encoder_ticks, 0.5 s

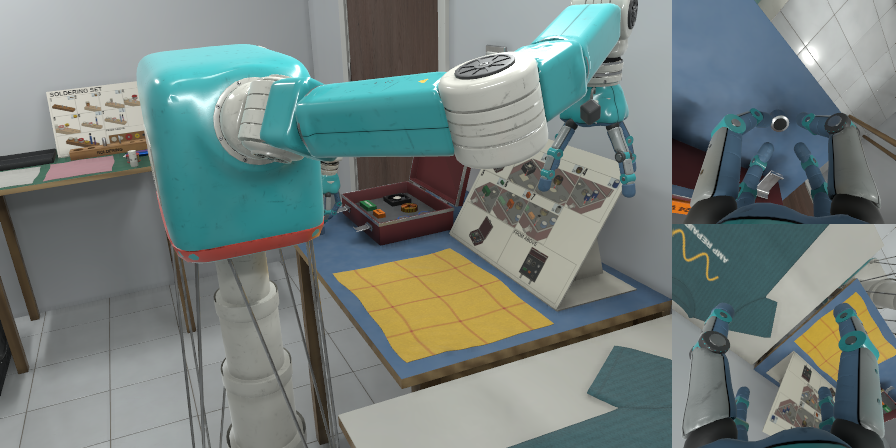R joints 66 81 -47 99 -82 103 125, 438 -416 344, 0 0 -100, 0 100 0, 126, tips 0 -73 123, 72 0 123, 0 72 123, -72 0 123. L joints 58 73 -94 125 -111 72 -111, 270 355 54, -18 16 -97, -98 -3 18, 39, tips 0 27 123, 26 0 123, 0 -26 123, -26 0 123. Torso joints 525. Base. Camera -145 -1058 620, 29 88 -37, 94 -34 -7
2804,2973,1509,3178,1112,3218,3466,126,0,-73,123,72,0,123,0,72,123,-72,0,123,2705,2878,983,3465,790,2865,788,39,0,27,123,26,0,123,0,-26,123,-26,0,123,525,0,0,2048

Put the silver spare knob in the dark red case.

2804,2973,1509,3178,1113,3219,3466,126,0,-73,123,72,0,123,0,72,123,-72,0,123,2689,2841,952,3412,764,2828,791,37,0,25,123,24,0,123,0,-24,123,-24,0,123,524,0,0,2048
